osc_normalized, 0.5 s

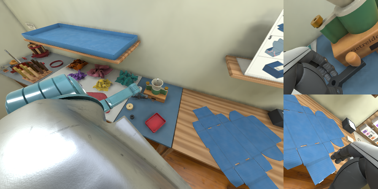R 385 -398 155, 0 0 -100, 100 0 0, 96, tips 15 -12 123, 21 106 124, 4 106 125. L 423 451 51, 0 0 -100, -78 -63 0, 20, tips 15 -28 124, 23 -62 125, 6 -63 126. Base. Head 47 50. Camera 82 56 699, 44 47 -77, 73 -68 0

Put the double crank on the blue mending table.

[0.000, 0.000, 0.000, 0.000, 0.000, 0.000, -1.00, 0.000, 0.000, 0.000, 0.000, 0.000, 0.000, 0.000, 0.000, 0.000, -0.001, 0.004, -0.186, -0.005, 0.004, 0.019, 0.90, 0.000, 0.000, 0.000, 0.000, 0.000, 0.000, 0.000, 0.000, 0.000, 0.000, 0.000, 0.000, 0.000, 0.000]
